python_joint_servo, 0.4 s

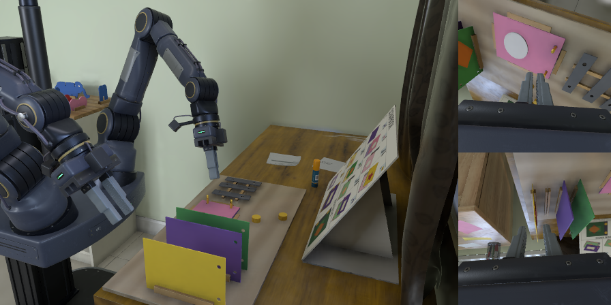R joints 3 -9 -5 120 -23 28 1, 439 -312 162, 64 0 -77, 1 100 0, 26. L joints -24 23 -2 105 -9 36 35, 477 28 103, 30 -34 -89, -10 92 -38, 6. Torso joints 337. Base. Camera 838 -817 510, -33 88 -35, 93 36 1
right.servo_j([0.055, -0.160, -0.084, 2.095, -0.403, 0.490, 0.025])
right.gripper.move(0.026)
left.servo_j([-0.425, 0.401, -0.031, 1.827, -0.160, 0.632, 0.616])
left.gripper.move(0.006)
torso.move(0.337)
base.move(0.000, 0.000, 0.000)

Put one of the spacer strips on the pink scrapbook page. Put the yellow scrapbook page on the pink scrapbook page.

right.servo_j([0.055, -0.160, -0.085, 2.096, -0.402, 0.489, 0.024])
left.servo_j([-0.411, 0.505, -0.053, 1.600, -0.254, 1.011, 0.523])
left.gripper.move(0.008)
